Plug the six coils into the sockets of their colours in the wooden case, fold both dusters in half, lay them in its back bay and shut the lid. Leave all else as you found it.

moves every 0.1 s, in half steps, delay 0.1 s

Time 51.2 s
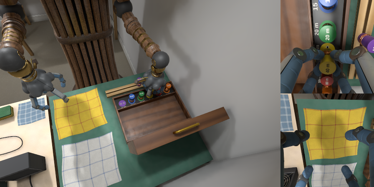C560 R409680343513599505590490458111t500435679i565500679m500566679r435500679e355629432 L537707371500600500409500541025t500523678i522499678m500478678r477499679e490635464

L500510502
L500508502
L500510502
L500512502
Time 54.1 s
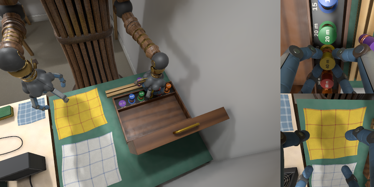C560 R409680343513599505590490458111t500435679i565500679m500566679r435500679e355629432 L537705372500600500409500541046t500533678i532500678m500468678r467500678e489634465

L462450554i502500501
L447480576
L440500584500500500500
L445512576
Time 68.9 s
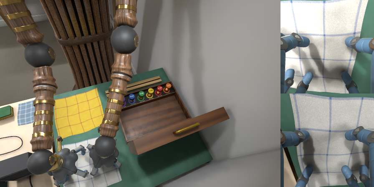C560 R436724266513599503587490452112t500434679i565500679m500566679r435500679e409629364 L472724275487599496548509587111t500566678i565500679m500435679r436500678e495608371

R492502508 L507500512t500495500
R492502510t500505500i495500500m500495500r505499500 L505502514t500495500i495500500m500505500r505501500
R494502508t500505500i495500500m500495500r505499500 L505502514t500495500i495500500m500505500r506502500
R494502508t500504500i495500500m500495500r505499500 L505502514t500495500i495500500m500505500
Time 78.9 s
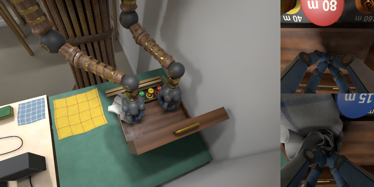C560 R513718329513597478590479461001t500492680i508502683m494512679r487502679e411637393 L563718347503597474543522588001t500510679i514500680m500489679r483498679e498642451

R518514445 L518512443i502502499m502497500r505501500
R510518460 L512520462
R503512484 L503512484i502502499r506500499
R498502498 Lt500502499i503501499m500497500r506501499
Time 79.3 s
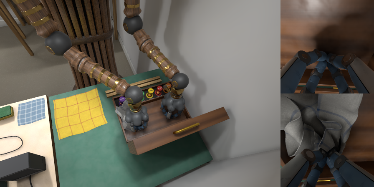C560 R518722317513597478590479461000t500492680i508502683m494512679r487502679e419634386 L567722336503597474543522588003t500510679i516501679m502487679r486499680e504641440

Lr507501499
L498498502t500500498i499500498m499502498r504501497
Lt500497498i496500498m499505498r505500496
Li495500498m499505498
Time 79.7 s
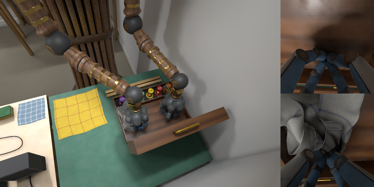C560 R517722317514596477590478461000t500492680i508502683m494512679r487502679e420633386 L567722336504596474543522588005t500511678i516501678m501487678r489499679e504641439

L498498500
L498498500
Li497500499
L498498500
hold
hold
Lm499503499
hold
hold
Lt500499499
hold
hold
hold
Li497500499
hold
Lr504500497
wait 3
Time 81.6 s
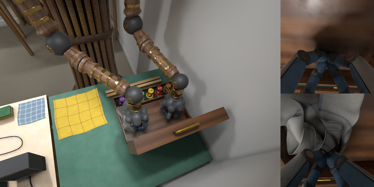C560 R517722317514596477590478461000t500492680i508502683m494512679r487502679e420633386 L567722336504596474543522588002t500511677i514501678m501489678r488499679e504641439

Lm498503499
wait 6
Lt500498499
hold
hold
hold
R494480508 L496486504t500499500i498500499m499502499r504500498
R489456516 L494474508t500509502i507500501m499492501r494500501
R487436521 L492464512t500528503i524500502m499475502r475500502
R485426525 L492458512500500498500t500536501i534500501m499466501r466500500
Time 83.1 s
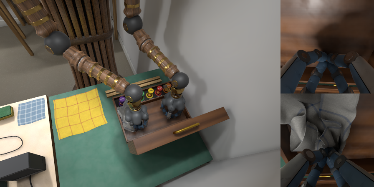C560 R516716319514596477590478461000t500492680i508502683m494512679r487502679e416635389 L566719337504596474543522588010t500515678i517501678m500486678r486499679e503641441

R485418523 L492456512t500528499i530500501m499469500r467500500
R485418521498500502500 L489460514502500500500t500516498r480500499
R485418515496500500500 L487466515i507499500m500491500
R484418511496500500500 L485470515502500502500t500503500
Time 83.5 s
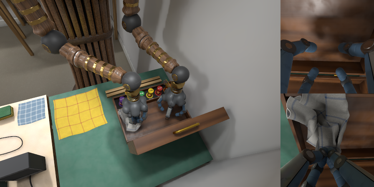C560 R514700323514596477590478462000t500492680i508502683m494512679r487502679e413636391 L565711339504596474543522588075t500548678i548501679m499454679r453499679e502641443

R482418505494500502500 L483472517504500502500
R484416501494502502500 L481474517504500502500t500500501
R484416501492502500500 L481476517504500502500r500501500
R484416501492500500500 L481476517t500499500
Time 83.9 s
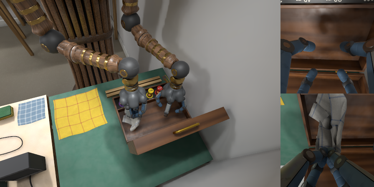C560 R510680324514595472589475462000t500492680i508502683m494512679r487502679e411637393 L561704343503597476542520588080t500551679i550500679m500451679r450499679e500642447

R482416501492500502500 L481474517504500502500
R482416499492502502500 L479476517t500499500
R482416499492502500500 L479476517504500502500
R482416499492502500500 L481476519
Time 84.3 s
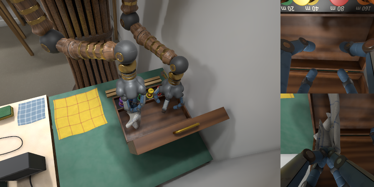C560 R507665324514593467589473464000t500492680i508502683m494512679r487502679e411637392 L558700346502598478542519589080t500550679i550500679m500451679r450500679e499642449

R484418501494502500500 L483476517504500502500
R484422501494500500500 L481478517
R486436501494500502500 L485480513502500502500
R488454499496502502500 L488486511
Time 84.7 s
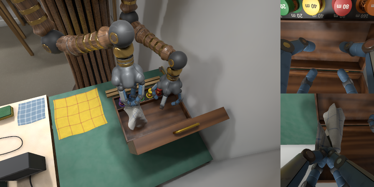C560 R504645324515591462589470465000t500492680i508502683m494512679r487502679e414636390 L554694350501598481542517589079t500550679i550500679m500451679r450500679e498642451

R494476500
R498492502498500500500 L496498502502502500500
R498498502
L498498502500500500500
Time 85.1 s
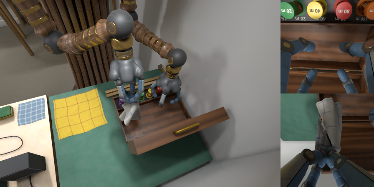C560 R503641323515591460589470465000t500492680i508502683m494512679r487502679e415635390 L553693351500598481542517589079t500550679i550500679m500451679r450500679e498642452

L498498502
hold
R494500502
R492500502 L496498502
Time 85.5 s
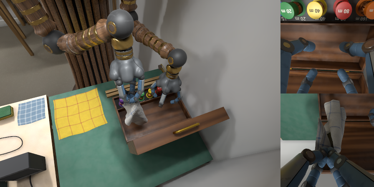C560 R503641323515591460589470465000t500492680i508502683m494512679r487502679e415635390 L553693351500598481542517589079t500550679i550500679m500451679r450500679e498642451

hold
hold
hold
L498498502
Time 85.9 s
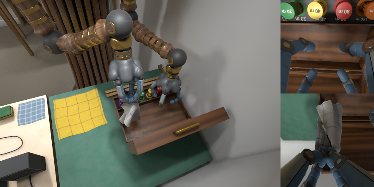C560 R503641323515591460589470465000t500492680i508502683m494512679r487502679e415636390 L552693351500598481542517589079t500550679i550500679m500451679r450500679e498642452

hold
hold
hold
hold
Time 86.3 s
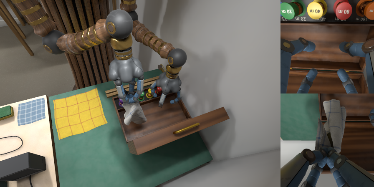C560 R503641323514591460589470465000t500492680i508502683m494512679r487502679e415636390 L553693351500598481542517589079t500550679i550500679m500451679r450500679e498642452

hold
hold
hold
hold
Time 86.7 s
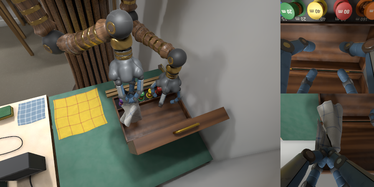C560 R503641323514591460589470465000t500492680i508502683m494512679r487502679e415636390 L553693351500598481542517589079t500550679i550500679m500451679r450500679e498642452

hold
hold
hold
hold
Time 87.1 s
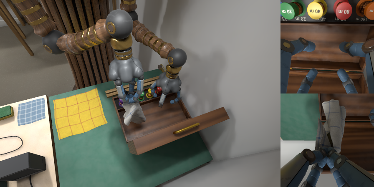C560 R503641323514591460589470465000t500492680i508502683m494512679r487502679e415636390 L553693351500598481542517589079t500550679i550500679m500451679r450500679e498642452

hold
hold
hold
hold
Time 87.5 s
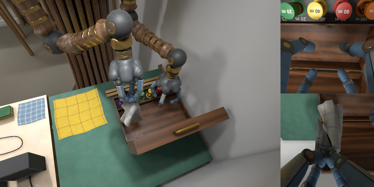C560 R503641323514591460589470465000t500492680i508502683m494512679r487502679e415636390 L553693351500598481542517589079t500550679i550500679m500451679r450500679e498642452

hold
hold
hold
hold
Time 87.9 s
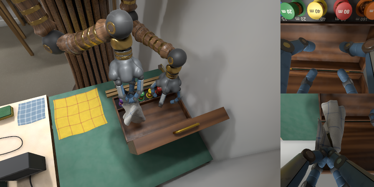C560 R503641323514591460589470465000t500492680i508502683m494512679r487502679e415636390 L553693351500598481542517589079t500550679i550500679m500451679r450500679e498642452

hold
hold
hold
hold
